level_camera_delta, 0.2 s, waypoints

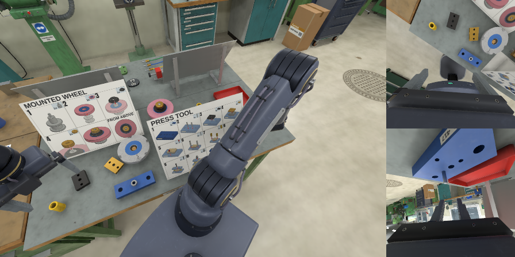R 362 629 596, 15 46 88, -97 -10 22, 30. L -361 420 114, 0 100 0, 62 0 78, 110. Base. Head -52 55. Camera 739, 0 82 58, 100 0 0

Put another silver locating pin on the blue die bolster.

R497492503491515507500 L500500500500500500500 B500500500
